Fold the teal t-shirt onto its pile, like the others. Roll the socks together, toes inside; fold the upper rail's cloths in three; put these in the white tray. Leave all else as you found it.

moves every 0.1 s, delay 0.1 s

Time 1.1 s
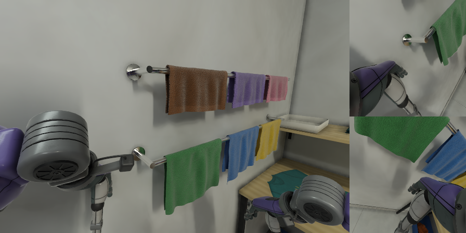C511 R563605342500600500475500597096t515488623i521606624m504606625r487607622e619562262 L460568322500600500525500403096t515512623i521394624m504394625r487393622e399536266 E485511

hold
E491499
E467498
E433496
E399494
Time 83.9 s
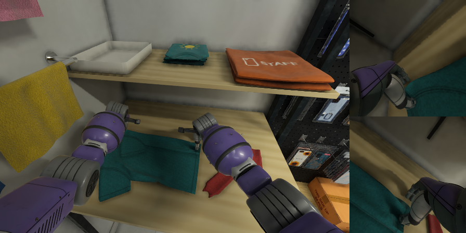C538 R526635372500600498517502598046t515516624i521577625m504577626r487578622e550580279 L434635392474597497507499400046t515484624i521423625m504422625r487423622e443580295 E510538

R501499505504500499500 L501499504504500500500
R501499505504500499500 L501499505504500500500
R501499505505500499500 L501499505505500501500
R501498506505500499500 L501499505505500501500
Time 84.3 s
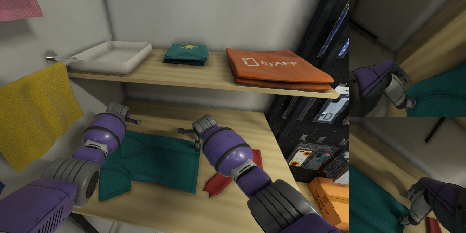C538 R526634374501600504517496598046t515516624i521577625m504577626r487578622e550581279 L434634394474597502508504400046t515484624i521423625m504422625r487423622e443581295 E510538

R501498506505500499500 L502499505505500500500
R501497507505500499500 L502497507505500500500
R501497507505500499500 L501496507505500500500
R501494507504500500500 L501494507505500500500
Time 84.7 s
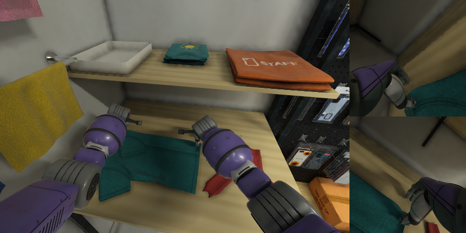C538 R527633377502599511517488598046t515516624i521577625m504577626r487578622e550581278 L435633397473596509507512401046t515484624i521423625m504422625r487423622e443582294 E510538

R501491507505500500500 L501491507504500501500
R502486505505500499500 L501487505504500501500
R501483502505500499500 L501482503505500500500
R500480499504500499500 L500481498505500500500
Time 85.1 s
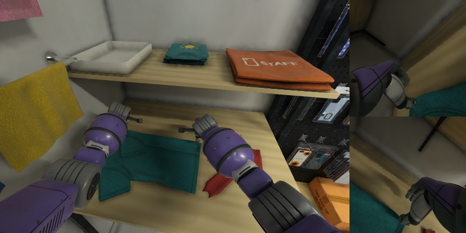C538 R527629380503598518517482597046t515516624i521577625m504577626r487578622e551581278 L435629399473595515507518402046t515484624i521423625m504422625r487423622e443581294 E510538

R499479494503500499500 L499479494
R499484493 L498484493502500500500
R500493496501500500500 L499492496
L500499499
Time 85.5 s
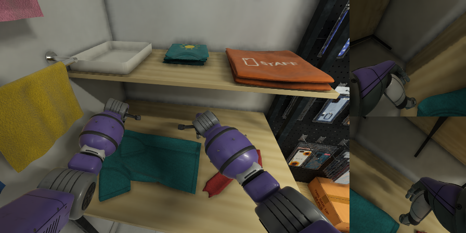C538 R527621378504598522517478596046t515516624i521577625m504577626r487578622e554583276 L435621398473594520507523403046t515484624i521423625m504422625r487423622e441585291 E510538

hold
hold
R498499492499500500500t500505500i500495500m500495500r500495500 L500500490499499500500t500495500i500505500m500504500r500504500
R495499483498500500500 L500499479498499498500
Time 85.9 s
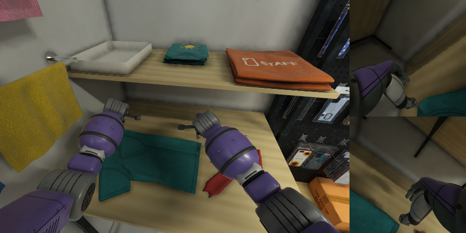C538 R527621378504597522517478596046t515516624i521577625m504577626r487577622e555584276 L435621397473594520507523403046t515484624i521423625m504422625r487423622e441586290 E510538

R493499473497500501500t500501500i500499500m500499500e510512488 L500498467497498497500m500504500
R492498466496500501500t500508499i500496499m500498499 L499496459496496496500t500494500i500503500m500501500
R491499461495500501500t500501500i500499500m500499500 L500497453496495495500t500500501i500501500m500501500
R491499461495500501500t500504500i500497500m500497500 L500497453496496495500t500495500i500504500m500502500
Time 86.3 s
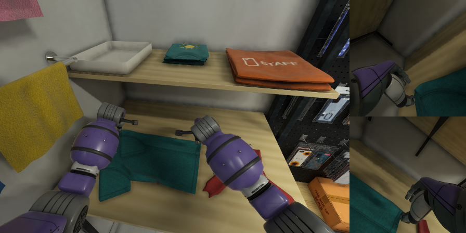C538 R524621366503598518517482597035t515523624i521572625m504573625r488573622e558588271 L435620383477596515512518402035t515477624i521429625m504427625r487427622e438594281 E510538

R491500462494500501500t500498500i500501500m500500501 L501499452495496495500t500502500i500499500m500501500
R491500464494500501500i500501500 L501499453495496495500
R491501465495500500500t500498500m500501500 L504500453495496495500
R492501466496500500500e505508487 L505501454496495495500
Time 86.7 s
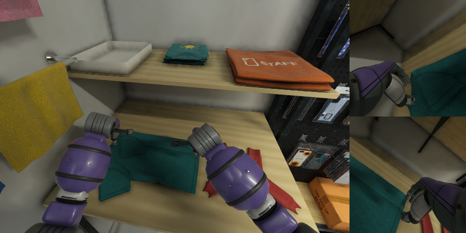C538 R520620350501599511517489598035t515522624i521572625m504572626r488573622e561594264 L436619363483598509519512402035t515478624i521428625m504428625r487427622e435602268 E510538

R492502467496500501500 L506502453497495495500
R493502469496500501500 L507503454497495495500
R493503470496500500500 L509505453497495494500
R493503472496500500500 L510505454498495494500e501509464
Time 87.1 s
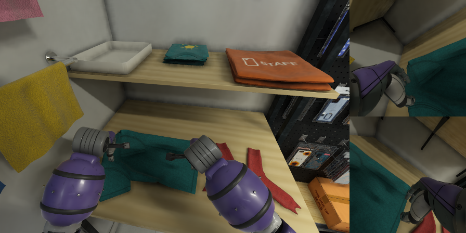C538 R517621336501600506517494598036t515521624i521572625m504572626r488573622e562598258 L439620343490599504526506404036t515479624i521428625m504428625r487427622e435607254 E510538

R493504472 L511505453498495494500e494506463
R494504473497500501500 L511505455498496495500e491503464
R495503477497500501500 L509505463498497496500e496501470
R496502484 L506504474498497497500e501500478
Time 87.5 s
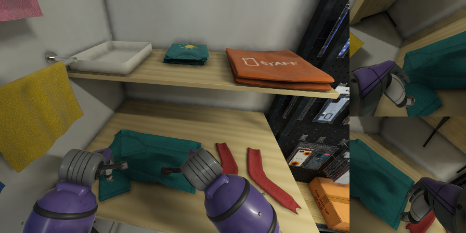C538 R515622324500600502517498598036t515521624i521572625m504573626r488573622e562602252 L444622324498600502532502405036t515479624i521428625m504428625r487427622e434610238 E510538

R498501492499500500500 L504502486
hold
hold
hold
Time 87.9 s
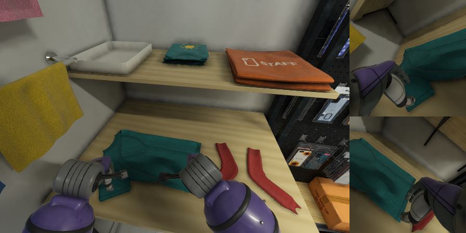C538 R514623321500600500517500598036t515521624i521572625m504573626r488573622e562603250 L445623319500600500534500406036t515479624i521428625m504428625r487427622e434610232 E510538

R499509500 L499509500500499500500
R498518500 L499518498501498500500e494499489
R497523500 L499523497501497500500e488497487
R497522500 L499523497501497500500e491497488
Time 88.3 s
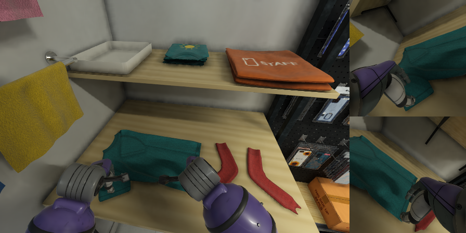C538 R513628321500600500517500598036t515521624i521572625m504573626r488573622e562603248 L445628318500600501536501407036t515479624i521428625m504428625r487427622e434610230 E510538

R498518500 L500518499501497500500e498498491
R500513500501500499500 L500513499e502500493
R500509500 L500510499e502500495
R499508500500500500500 L499508499
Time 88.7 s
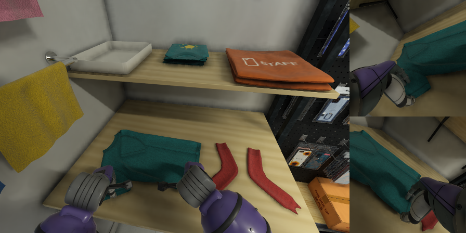C538 R513635321500600501517499598036t515521624i521572625m504573626r488573622e562605246 L444635318499600502539502408036t515479624i521428625m504428625r487427622e432609226 E510538

R499508500 L500507500
R500507500 L500507500
R500504500
hold
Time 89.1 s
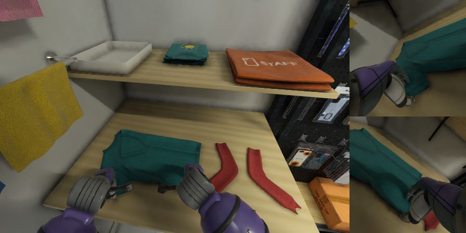C538 R513637322500600501517499598036t515521624i521572625m504572625r488573622e562605245 L444637318499600502539502408036t515479624i521428625m504428625r487427622e432609225 E510538

L500503500
Lm500500501
Rt500502500i500499500m500498500r500497500 Lt500498500i500502500m500502500r500504500
Rt500504500i500497500m500496500r500495500 Lt500496500i500504500m500504500r500506500
Rr500495500 Li500504500m500504500r500506500
Rt500504500i500496500m500496500r500495500 Lt500495500i500504500m500504500r500506500
